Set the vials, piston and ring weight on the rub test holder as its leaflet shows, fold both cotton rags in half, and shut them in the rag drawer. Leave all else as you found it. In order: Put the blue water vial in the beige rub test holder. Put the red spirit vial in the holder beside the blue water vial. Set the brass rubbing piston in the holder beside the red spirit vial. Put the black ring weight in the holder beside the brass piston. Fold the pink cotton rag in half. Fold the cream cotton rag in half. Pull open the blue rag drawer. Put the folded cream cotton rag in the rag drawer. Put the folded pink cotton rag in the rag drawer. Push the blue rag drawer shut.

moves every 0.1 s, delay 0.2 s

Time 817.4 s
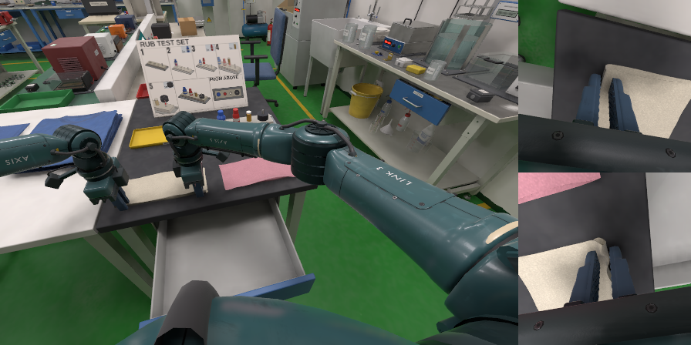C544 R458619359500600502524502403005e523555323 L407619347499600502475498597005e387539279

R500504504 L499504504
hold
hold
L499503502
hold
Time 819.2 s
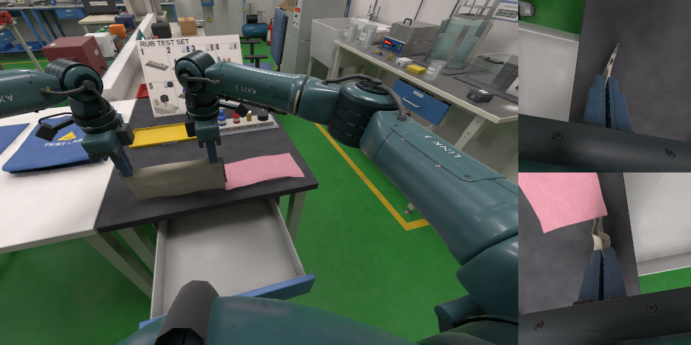C544 R476588359500600500524500403002e549541330 L426588347500600499476501597002e392523282

R541526479497500499500 L541525479
R528540485 L528539485498500499500
R514551491498500499500 L514549492
R505556495498499499500 L505556496498500499500
R502556496498500500500 L502556496
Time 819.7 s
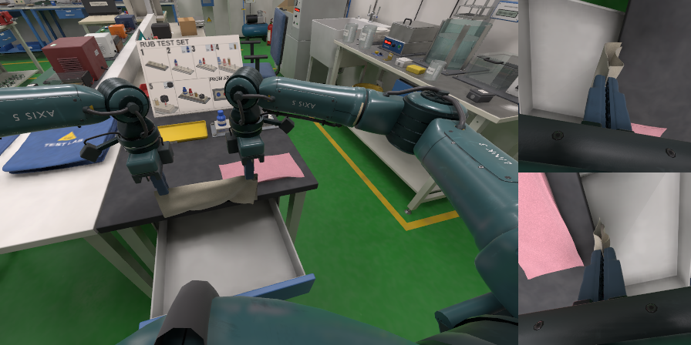C544 R496600350501600496524496403002e567549329 L446600337501600496475504597002e396529287

R503553489 L504553488499501499500
R505548478499500500500 L506547479499501499500e501520501
R508539465 L509539466
R511532457498500500500 L511531457499500500500
R512531455 L511531454
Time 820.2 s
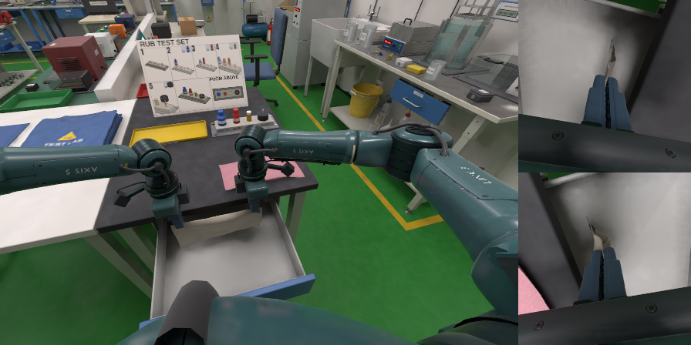C544 R498627343502600494524493403002e570562325 L448627330502600493476507597002e397541288

R512533458498500500500 L511533458499500499500
R510536464 L510536464498500499500
R508536471 L508536471
R505532478499500500500 L506533478
R504525484 L504525484
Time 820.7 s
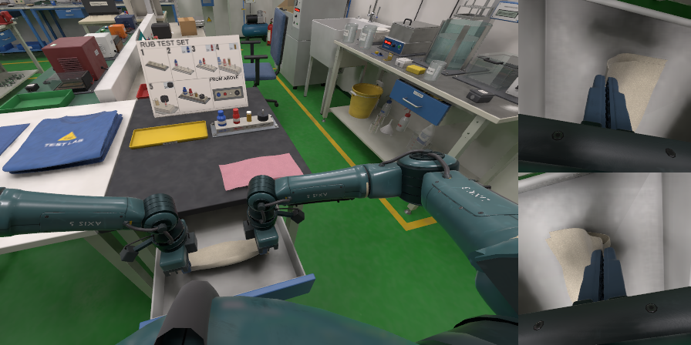C544 R504645322502600492524491403002e576572320 L454645309502600491476509597002e396551286

R502515492 L502514491e503507501
Le502500502
R500500500
hold
hold
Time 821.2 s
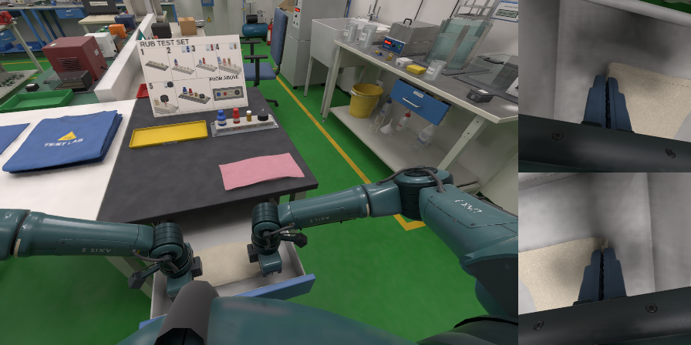C544 R505654316502600491524491403002e576575318 L455653303502600491476509597002e398554287

hold
L500500501
hold
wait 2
R500500500500500500514 L500500500499500499514
hold
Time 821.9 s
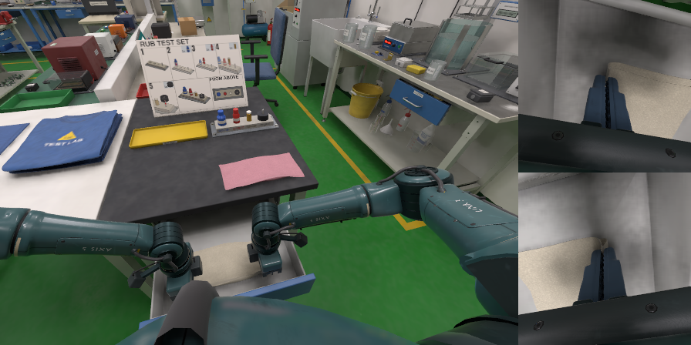C544 R505653316502600491524491403002e576575318 L455653304502600491476509597002e398554287

L500500500500500500500
hold
hold
hold
hold
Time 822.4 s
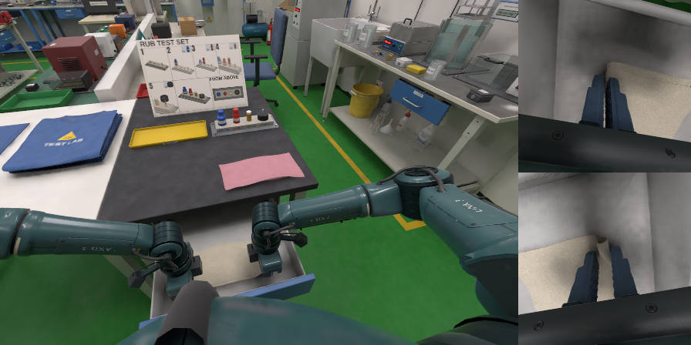C544 R505653316502600491524491403016e576575318 L455653304503600491476510597013e398554287

hold
R499493501500500500514 L500493501500500500514
R499481502 L499481502
R499467504 L499467504
R500457505501499500500 L499457506501500501500
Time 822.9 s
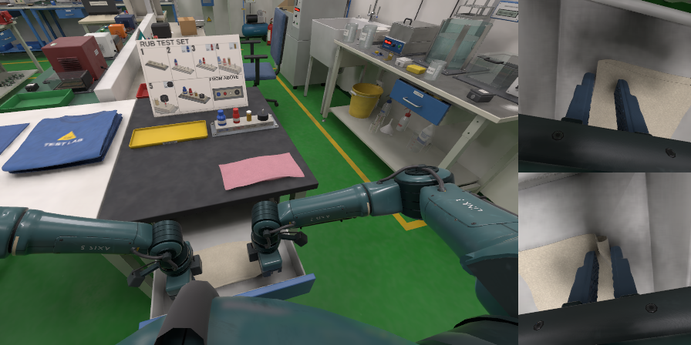C544 R505650316502600491524491403025e576574319 L455649304503600491476510597030e397552286

R501451510 L501452511
R504450516502500500500 L504451516501500500500
R508453524e505485503 L508453524502500500500e505472505
R513458532502500500500e513474503 L512458532502500501500
R517465538 L516464539
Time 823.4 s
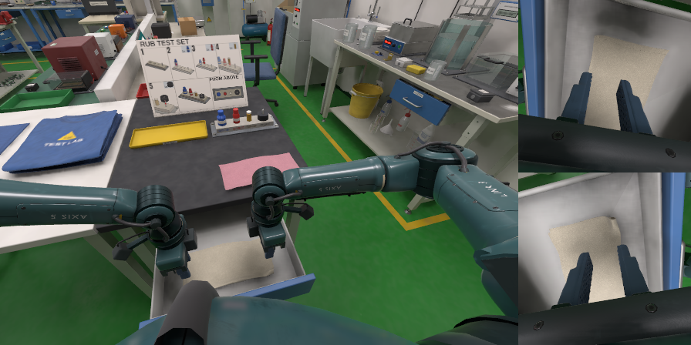C544 R506625323502600494524493403030e581563322 L457625311503600494476507597030e395538286

R519470544502500500500 L519471542501499501500
R520478546502500500500 L521478545502499500500
R521483549502500500500 L522484548502500500500
R523491550502500500500 L523491550502500501500
R523497552502500500500 L524498550502500501500
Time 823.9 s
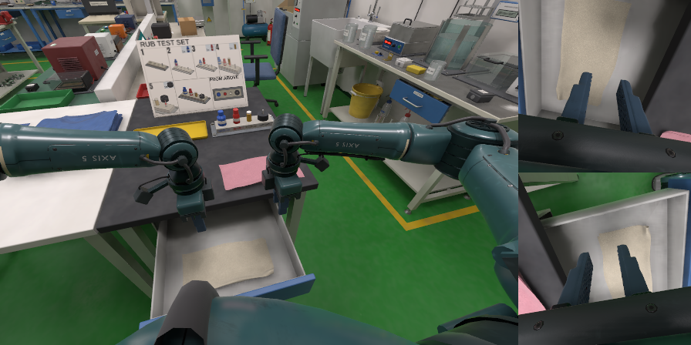C544 R516611346501600497525496403030e587553322 L467611333502600496476504597030e408533295

R523501550502500500500 L523502549
R520503546502500500500 L521504546502500500500
R518503540 L518504539
R515502533 L514503532502500501500
R509501522502500500500 L509502522
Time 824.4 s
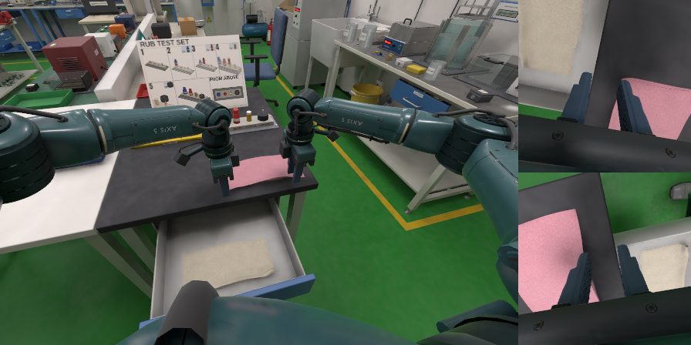C544 R528611370501600498525498403030e586551323 L478611357501600498476503597030e432540302

L504502510
R501500502
R500500500500500500500 L499500500501500500500
hold
hold
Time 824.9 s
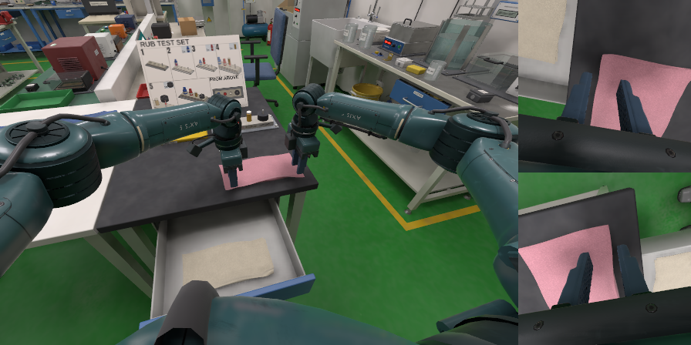C544 R531611376500600500525500403030e585551323 L481612363500600499476501597030e439542303

R501505499 L500505500
R502515499501500500500 L499515499501500500500
R502521499 L498521499
R502521499 L498520499501500500500
R501515499 L499514499
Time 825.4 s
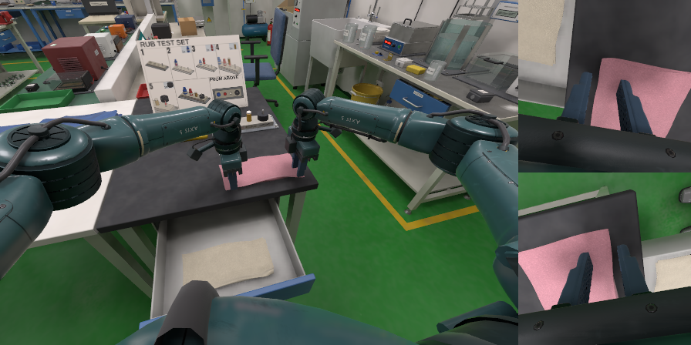C544 R531616375500600500525500403030e585553323 L480617363500600500475500597030e439544303

R501509500 L500509499501500501500
R500507500500500501500 L500507500
R500506500 L500505500
R501505499
L500504499
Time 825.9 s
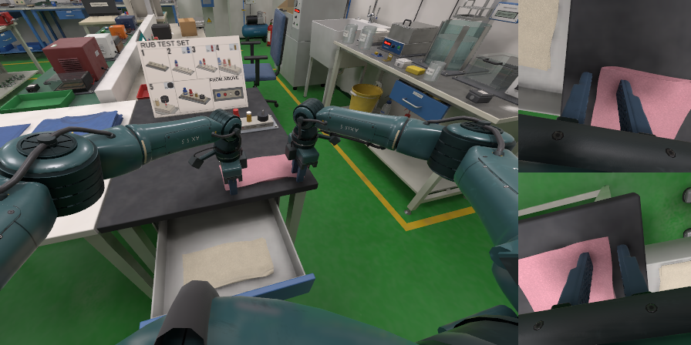C544 R531620376499600502525502403030e585555323 L480619363499600502475498597030e439546303

R500504501499500499470 L499504501499500499470
R499504504 L498504504
R499504506 L498503506
R499504506 L498503505
R499504506 L499504504
